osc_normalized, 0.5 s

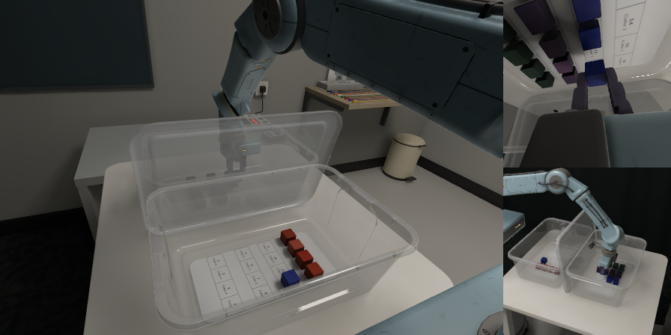R 686 84 70, -11 0 -99, 0 -100 0, 25. Base. Camera 100 298 441, 79 -37 -49, -39 -92 6

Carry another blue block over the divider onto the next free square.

[0.001, 0.000, -0.201, 0.000, 0.000, 0.000, 1.00, 0.000, 0.000, 0.000]
